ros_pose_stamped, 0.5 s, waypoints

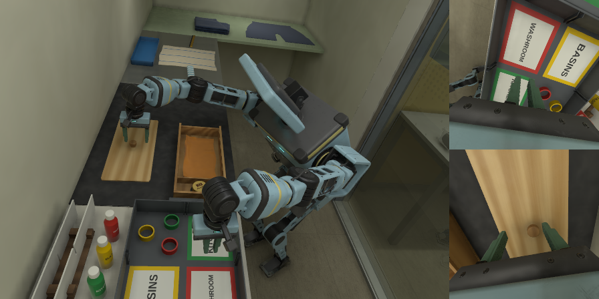R 695 -309 61, 0 1 -100, 90 -44 0, 72. L 699 319 139, 0 0 -100, 93 -36 0, 15. Base. Camera 1004 697 874, -48 -62 -62, -85 51 14
right_pose: {position: {x: 0.6946, y: -0.3085, z: 0.0606}, orientation: {x: -0.847, y: -0.531, z: -0.001, w: 0.003}}
right_gripper: {position: 0.0723}
left_pose: {position: {x: 0.6990, y: 0.3191, z: 0.1386}, orientation: {x: -0.823, y: -0.567, z: -0.002, w: 0.001}}
left_gripper: {position: 0.0153}
base: {forward: 0.0000, left: 0.0000, turn_left: 0.000}

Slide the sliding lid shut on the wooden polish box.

right_pose: {position: {x: 0.7040, y: -0.3327, z: 0.0552}, orientation: {x: -0.847, y: -0.531, z: -0.001, w: 0.000}}
left_pose: {position: {x: 0.6993, y: 0.3191, z: 0.1381}, orientation: {x: -0.823, y: -0.567, z: -0.001, w: 0.001}}
base: {forward: -0.0001, left: -0.0002, turn_left: 0.000}
